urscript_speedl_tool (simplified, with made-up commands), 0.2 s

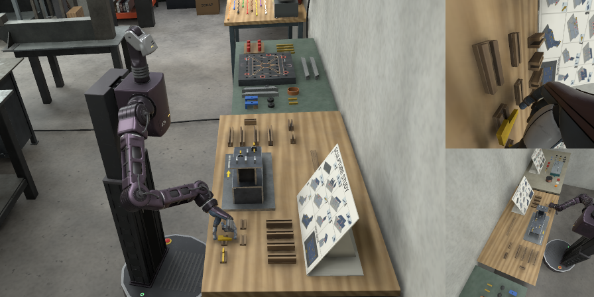R -79 1222 1223, -3 70 -72, 100 0 -4, 43, tips 13 2 105, 13 77 105, 5 37 63, -8 34 55, -18 33 50. Base. Camera 1246, -4 56 83, 100 7 0

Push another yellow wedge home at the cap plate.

speedl(in_tool([0.019, -0.001, 0.019, 0.00, 0.00, 0.00]), a=5)
rq_move(119)
set_thumb([0.000, 0.000, 0.000])
set_index([0.000, 0.000, 0.000])
set_middle([0.000, 0.000, 0.000])
set_ring([0.000, 0.000, 0.000])
set_little([0.000, 0.000, 0.000])
set_base([0.000, 0.000, 0.00])
